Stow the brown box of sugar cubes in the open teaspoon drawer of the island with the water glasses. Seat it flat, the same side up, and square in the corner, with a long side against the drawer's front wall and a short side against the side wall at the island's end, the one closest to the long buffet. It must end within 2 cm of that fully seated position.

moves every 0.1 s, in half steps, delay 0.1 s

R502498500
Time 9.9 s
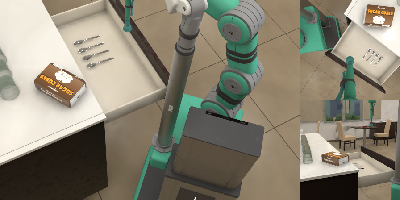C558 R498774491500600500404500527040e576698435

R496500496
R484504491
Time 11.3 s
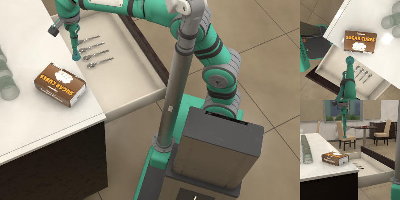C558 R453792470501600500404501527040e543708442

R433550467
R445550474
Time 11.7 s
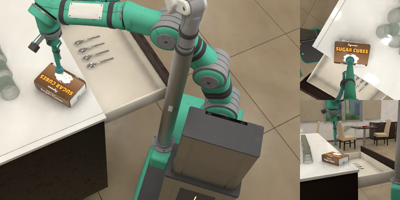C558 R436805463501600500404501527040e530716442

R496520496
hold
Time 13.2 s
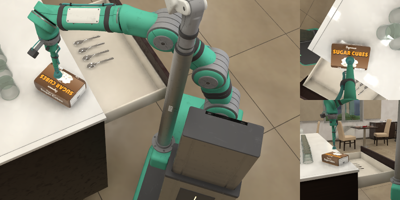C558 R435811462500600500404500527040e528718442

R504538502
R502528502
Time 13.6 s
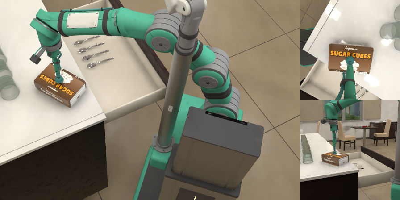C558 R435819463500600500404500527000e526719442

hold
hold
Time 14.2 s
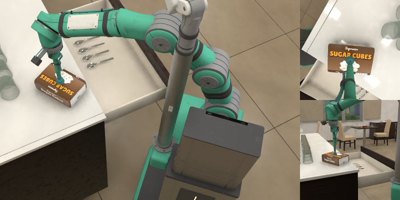C558 R436821463500600500404500527000e526720442

R559436528500504502500
R586458541500508500500
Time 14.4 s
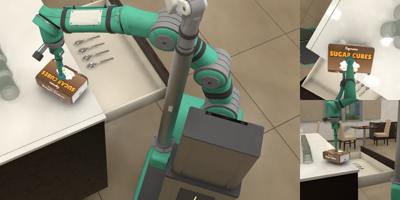C558 R439814464500600500404500527000e530717442

R596476544500514500500
R598488546500520500500
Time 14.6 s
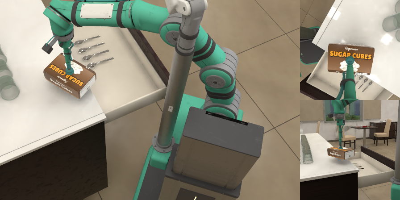C558 R448810468500600500405500530000e539712442

R598492546500522498500
R598496546500524498500
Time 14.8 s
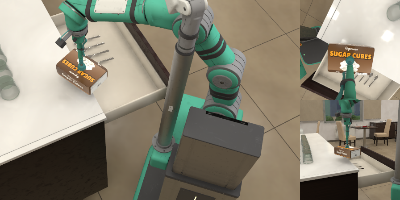C558 R459809473499600500407499537000e547708442

R598500544500524498500
R598502544502522498500
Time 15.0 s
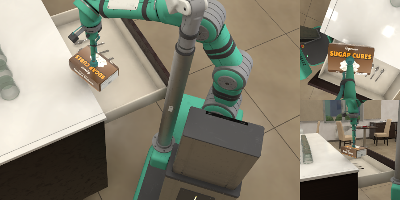C558 R470810478499600499411500546000e555706442

R598508544502522498500
R596514544500522498500
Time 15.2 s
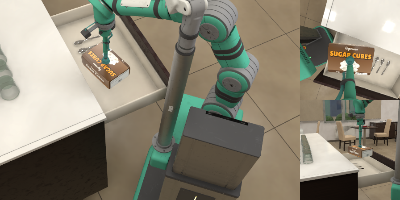C558 R478811482499600500414500552000e562704441

R594524544500522498500
R590534542500522498500
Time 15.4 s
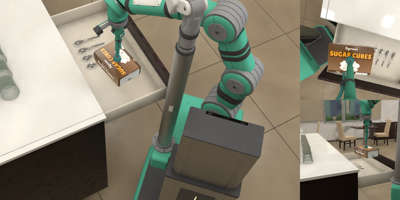C558 R492813488499600500420500560000e568703440

R580548537500518498500
R565562531502512498500
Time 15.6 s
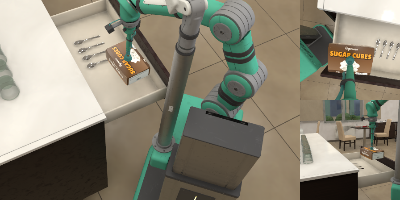C558 R502818493499600499426500567000e572703439

R545566522502506498500
R524560511
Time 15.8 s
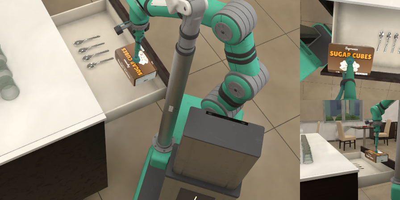C558 R509826496499600500429500571000e573704440

R510546506
R502528502500500500500
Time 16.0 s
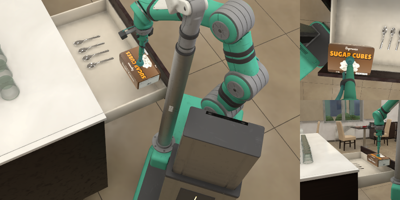C558 R513833498500600500430500571000e571705442

R500508500
hold
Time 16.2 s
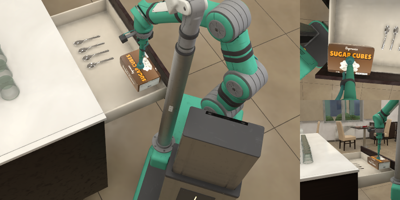C558 R513837498500600500430500571000e570706443

hold
hold
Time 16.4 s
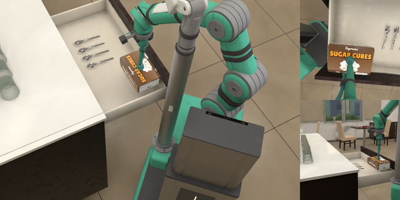C558 R513838498500600500430500571000e569706443

R500494502
R502500502
R504510500
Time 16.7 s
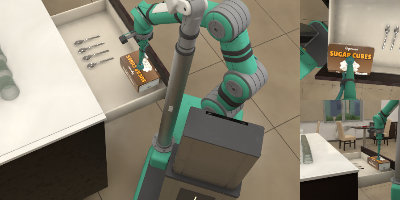C558 R513838498500600500430500571000e569706444

R508524498
R510538498
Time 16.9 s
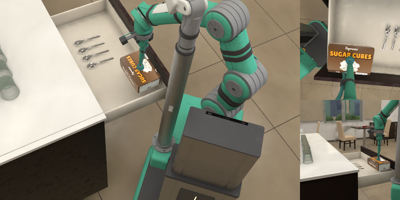C558 R513840498500600500430500571000e569706444

R512548498
R514548499
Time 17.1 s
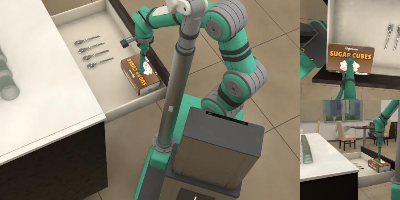C558 R514845497500600500430500572000e567708446

R514542497
R512532498500502500500
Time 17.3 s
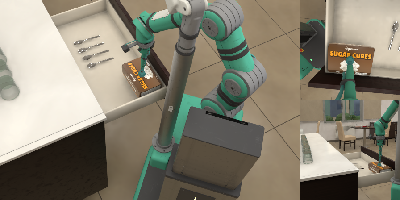C558 R515850497500600500430500571000e566709448

R508524498
R506514500
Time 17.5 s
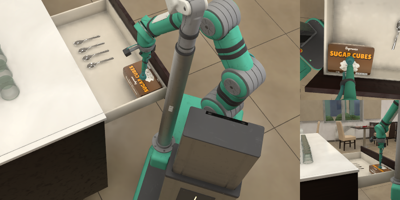C558 R517856497500600500431500572000e564711450

R504508500
R502504500
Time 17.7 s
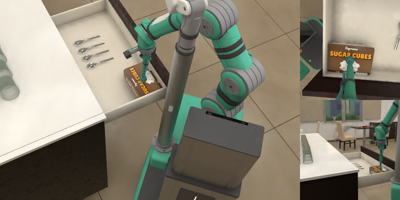C558 R517859497500600500430500572000e563712451

R502502500
hold
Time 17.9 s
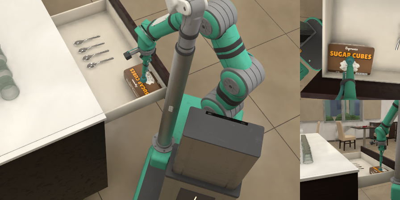C558 R517860497500600500430500572000e563712451

hold
R502504500500500500530
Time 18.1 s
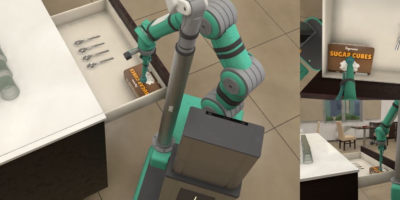C558 R517860497500600500430500572000e563712451

hold
hold
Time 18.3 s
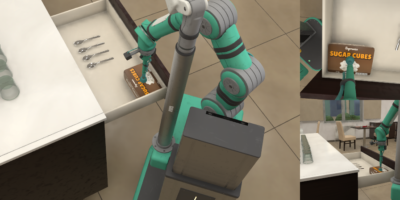C558 R517860497500600500430500572000e563712451

hold
R502500500
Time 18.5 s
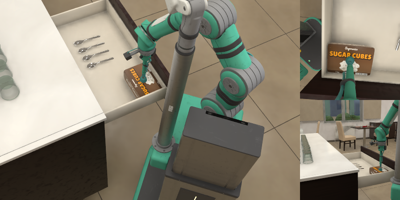C558 R517861497500600500430500572040e562712451

hold
R502494500
R502484498
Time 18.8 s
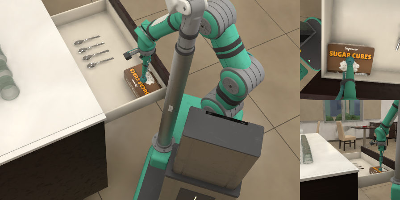C558 R517861497500600500430500572040e562712452

R502468498
R502454500
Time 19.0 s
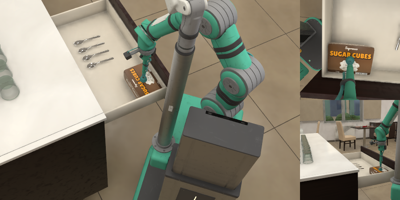C558 R517860497500600500430500572040e563712451

R502438500
R502424500
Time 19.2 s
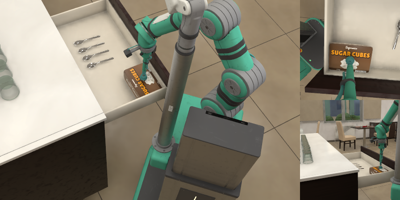C558 R517855497500600500430500572040e565710448

R500414500
R500406500
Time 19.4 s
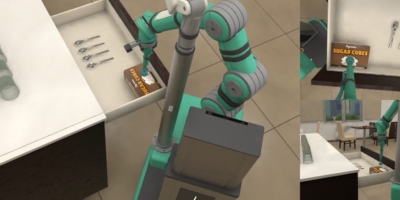C558 R517847497500600501430499572040e569707444

R502410500
R502420500
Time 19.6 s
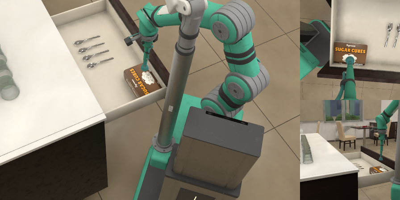C558 R517836497499600501430499572040e574705440

R500436502
R500456502
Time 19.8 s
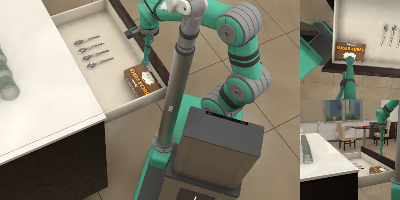C558 R517827497499600501430499572040e577703437

R502476500
hold
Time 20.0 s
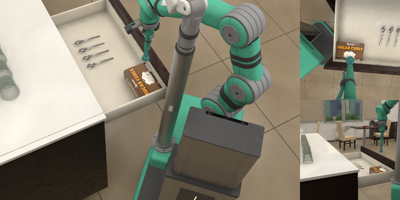C558 R517822497500600501430499572040e578702435

hold
hold
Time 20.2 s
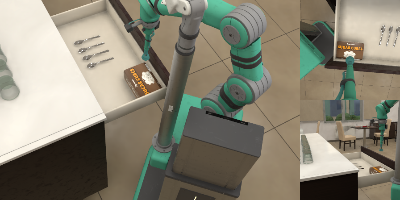C558 R517821497500600500430500572040e578702435

hold
hold
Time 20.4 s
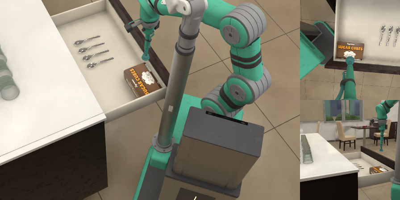C558 R517821497500600500430500572040e578702435

R500500498
hold
hold
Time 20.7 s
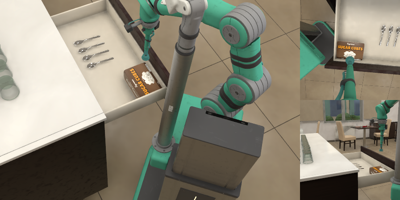C558 R517821497500600500430500572040e578702435

hold
hold
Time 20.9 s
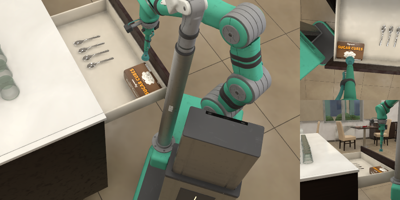C558 R517821497500600500430500572040e578702435

hold
hold
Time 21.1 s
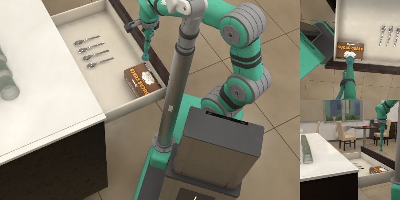C558 R517821497500600500430500572040e578702435

hold
hold
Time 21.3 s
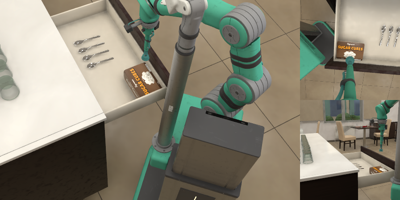C558 R517821497500600500430500572040e578702435

hold
hold
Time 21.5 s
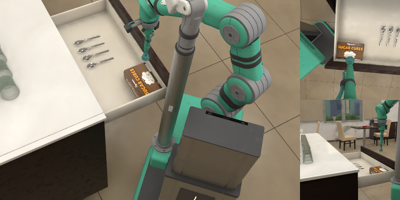C558 R517821497500600500430500572040e578702435

done
